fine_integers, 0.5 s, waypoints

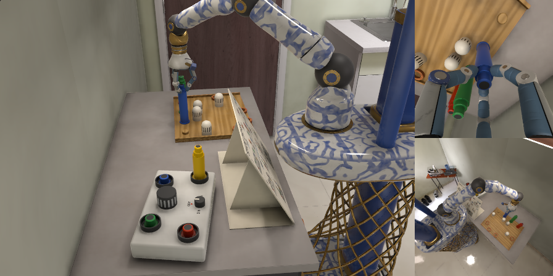R 526 -348 961, 0 0 -100, 100 5 0, 23, tips 0 -19 146, 16 10 146, -18 10 146. Base. Camera 494 1039 1552, -4 -86 -51, -100 6 -3
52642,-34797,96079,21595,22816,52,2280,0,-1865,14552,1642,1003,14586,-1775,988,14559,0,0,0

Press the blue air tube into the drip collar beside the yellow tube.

52679,-34361,99116,21593,22814,52,780,0,148,13516,-910,-586,12832,715,-391,12985,6,-14,1
